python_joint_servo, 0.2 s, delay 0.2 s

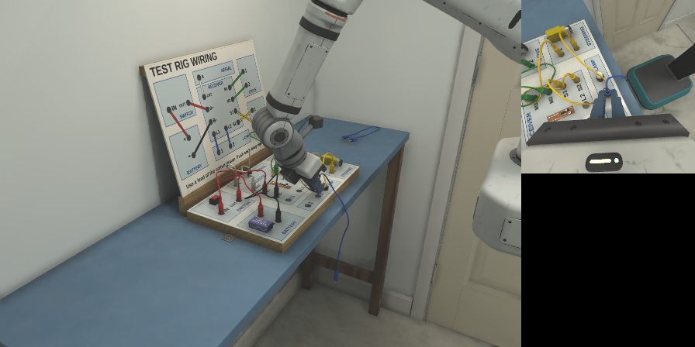R joints -20 56 101 -35 55 158, 516 51 875, -21 -57 -79, -94 34 0, 10. Torso joints 613. Base. Camera 138 908 1346, 48 -77 -43, -85 -53 0
arm.servo_j([-0.342, 0.972, 1.763, -0.614, 0.958, 2.755])
arm.gripper.move(0.010)
torso.move(0.613)
base.move(0.000, 0.000, 0.000)

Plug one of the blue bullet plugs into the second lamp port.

arm.servo_j([-0.342, 0.979, 1.759, -0.614, 0.956, 2.756])
arm.gripper.move(0.000)
